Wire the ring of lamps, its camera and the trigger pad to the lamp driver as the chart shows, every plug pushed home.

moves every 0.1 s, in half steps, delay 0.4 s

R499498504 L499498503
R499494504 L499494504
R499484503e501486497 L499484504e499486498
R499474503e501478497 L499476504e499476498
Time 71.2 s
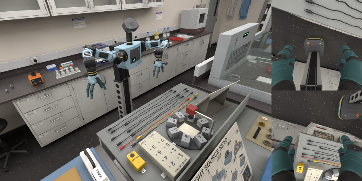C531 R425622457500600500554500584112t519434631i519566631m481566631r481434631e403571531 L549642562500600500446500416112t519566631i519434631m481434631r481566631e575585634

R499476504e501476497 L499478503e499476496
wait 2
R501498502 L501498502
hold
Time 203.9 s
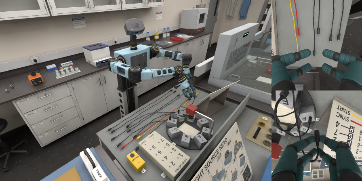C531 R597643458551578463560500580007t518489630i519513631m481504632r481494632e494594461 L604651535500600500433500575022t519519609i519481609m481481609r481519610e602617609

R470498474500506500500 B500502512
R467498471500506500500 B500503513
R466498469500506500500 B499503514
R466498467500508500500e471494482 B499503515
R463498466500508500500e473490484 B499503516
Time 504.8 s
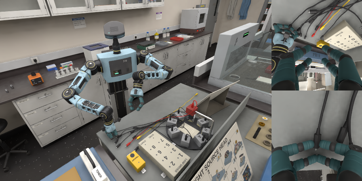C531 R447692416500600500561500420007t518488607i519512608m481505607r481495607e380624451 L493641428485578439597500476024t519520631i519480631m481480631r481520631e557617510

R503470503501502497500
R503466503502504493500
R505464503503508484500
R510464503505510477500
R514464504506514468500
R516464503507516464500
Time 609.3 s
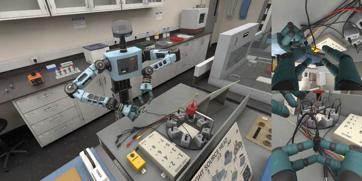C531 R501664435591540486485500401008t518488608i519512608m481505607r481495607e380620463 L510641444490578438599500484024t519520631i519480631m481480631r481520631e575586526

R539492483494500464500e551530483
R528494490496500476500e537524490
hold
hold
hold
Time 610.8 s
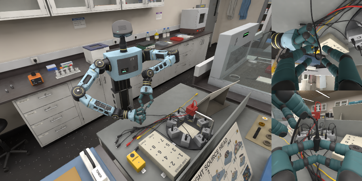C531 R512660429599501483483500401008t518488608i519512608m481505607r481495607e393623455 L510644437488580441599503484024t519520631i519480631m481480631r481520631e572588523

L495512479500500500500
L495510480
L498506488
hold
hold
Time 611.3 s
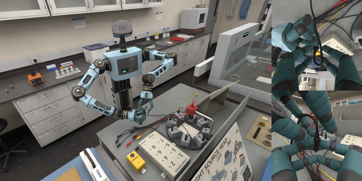C531 R512660429599501483483500401008t518488608i519512608m481505607r481495607e393623455 L508649429485581444598506484024t519520631i519480631m481480631r481520631e566593517

hold
hold
Lt500495500i500504500m500505500r500495500
hold
Lt500495500i500504500r500495500
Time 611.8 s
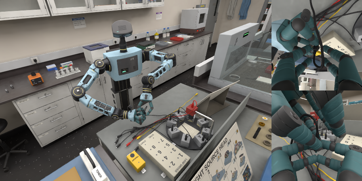C531 R512660429599501483483500401008t518488608i519512608m481505607r481495607e393623455 L508650427485581444598506484024t519520631i519480631m481480631r481520631e565593516

Lt500495500i500504500m500505500r500495500
Lt500495500i500504500m500505500r500495500
Lt500495500i500499500m500505500r500495500
Lt500497500i500499500m500505500r500495500
Lt500501500m500505500r500495500
Lm500505500r500495500
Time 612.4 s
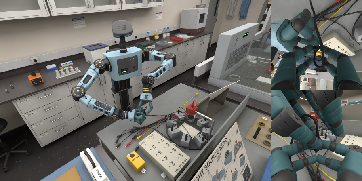C531 R512660429599501484484500401008t518488608i519512608m481505607r481495607e393623455 L508650427486581444598506484014t519514631i519483631m481485631r481515631e565593516

Lm500505500r500495500
Lt500493498i500509497m500507497r500493497
Lt500483492i500525489m500521487r500478487
Lt500475486i500537478m500533475r500467475
Lt500474484i500538474m500535472r500465471
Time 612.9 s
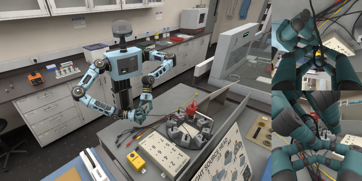C531 R512660429599501484484500401008t518488608i519512608m481505607r481495607e393623455 L508650427486581444598506484013t519512631i519482631m481492631r481508631e565593516

Li500538474
Lr500466472
Lt500477487i500535478m500532476r500468476
Lt500482491i500528485m500525484r500475484
Lt500488495i500519492m500517491r500483491
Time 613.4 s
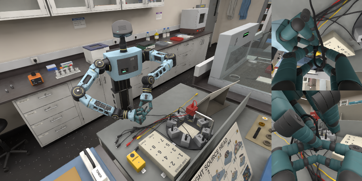C531 R512660429599501484484500401007t518488608i519512608m481505607r481495607e393623455 L508650427486581444598506484007t518509630i519486631m481495630r481505630e565593516

Lm500516491r500484491
hold
Li500519491
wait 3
Rt500503498i500494497m500495497r500505497
Rt500500499i500500499m500499500r500499500
Rt500498500i500502500m500502500r500498500
Rt500496500i500504500m500504500r500496500
Rt500493500i500507500m500511500r500490500
Rt500493501i500507500m500511501r500490501
Rt500498501i500503500r500492501 L501498504
Ri500500501
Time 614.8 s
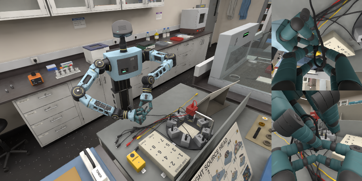C531 R512660429599501483483500401011t518486608i519514608m481507607r481492607e393623455 L508650427486581444598506484008t518509631i519485631m481495630r481505630e565593516

Rm500502501r500498501
hold
hold
hold
R499502504r500499500 L501496504
R499506504 L501492504
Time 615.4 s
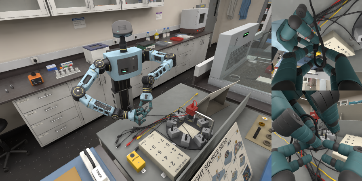C531 R512660429599501484484500401021t518481609i519519609m481518609r481482609e393623455 L508650427486581444598506484008t518509631i519485631m481495630r481505630e565593516

R497512503 L501488504
R493514504 L499486504
R483514506 L499484503
R469510508 L501480502
R451504512 L501480504e497488499
R434498516 L501478504e497488499
R429494516498498507500 L515482493499494498500e498490501
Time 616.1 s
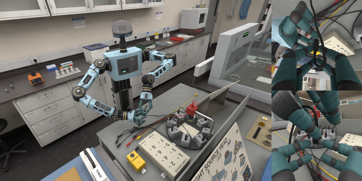C531 R511663429599500484484500401021t518481609i519519609m481518609r481481609e393623455 L508648427486581444598506484008t518509631i519485631m481495630r481505630e565593516

R441490512496492520500 L540490474497482497500e492496494
R456490508494486532500 L561496456494474496500e489498493
R463490504492484539500 L573498448492468494500
R465490503491484541500 L574498445491468492500t500485493i500523488m500520488r500479487
R463488504491486543500 L573498448491468492500t500483491i500527485m500524484r500476484
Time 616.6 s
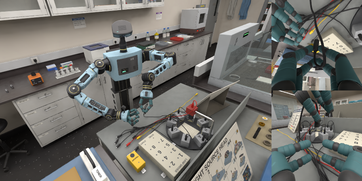C531 R498663431599503484484499401021t518481609i519519609m481518609r481481609e385619458 L510644426487581443599506486008t518509631i519485631m481495630r481505630e565590516

R461486505493486542500 L560496459492474494500t500480489i500531482m500527481r500472481
R463486502493486542500 L535496478495484497500t500478487i500533479m500530478r500470478
R464488500493486541500 Lt500476486i500536476m500533475r500467474
R473492496494490532500 Lt500477487i500535477m500532476r500468476
Lt500483491i499528484m500525483r500475483
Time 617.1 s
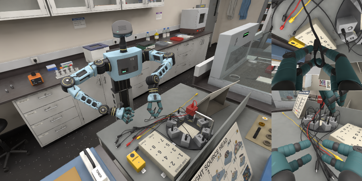C531 R489662433595532494497490401021t518481609i519519609m481518609r481481609e377606460 L526644413505579438600501509007t518509630i519486631m481495630r481505630e562590514

Lt500489495i499520491m500516491r500483490
Li499519491r500484491
Li499519491
Li499519491
hold
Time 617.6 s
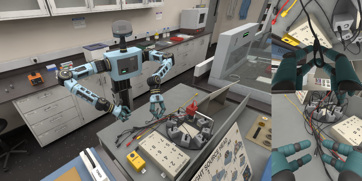C531 R483661432586552499507487401021t518481609i519519609m481518609r481481609e376593461 L529644411508578437599501514007t518509630i519486631m481495630r481505630e560591513

hold
hold
R499498504
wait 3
R503496501497500499500
R511488496492502496500
R525474485483506493500
R541456471473512490500
R552442459461518490500
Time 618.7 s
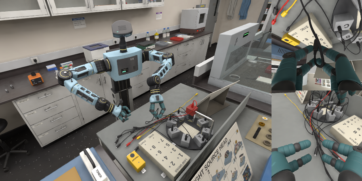C531 R483661432585552499508487401021t518481609i519519609m481518609r481481609e376593460 L529644411508578437599500514008t518509630i519485631m481495630r481505630e560591513

R555434452453526493500e525498479
R551434451448530503500e526504478
R538446457448534520500e528508476
R514468466454536539500e534514476
R482492472469536559500e530516477
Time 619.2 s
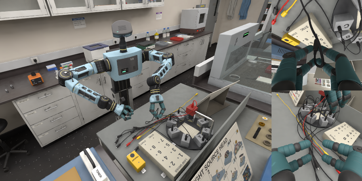C531 R490654427587547487501472404021t518481609i519519609m481519609r481481609e378593459 L529644411508578437599500514008t518509630i519485631m481495630r481505630e560591513

R447520482491534575500e525520481
R420540500514524584500e520522485
R401550525534510588500e512526492 Le497504497
R392542549548494585500e504526499
R389524565556478578500e497522503
